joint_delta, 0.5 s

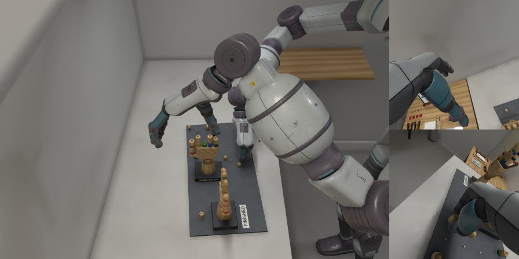R joints 58 54 -75 104 86 -45 -43, 550 -159 41, 1 1 -100, 18 98 1, 5, tips 21 40 153, 24 77 155, 8 54 92. L joints 87 33 -42 90 49 -101 35, 804 205 570, 0 0 -100, -100 0 0, 119, tips 22 14 152, 30 -130 154, 6 -130 154. Torso joints 554. Base. Camera 841 861 1215, -6 -72 -69, -99 14 -5

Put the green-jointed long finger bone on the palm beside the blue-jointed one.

R550524516531533454519495t501513496i502488497m500499492 L502500500500500499500500 T499 B500500500
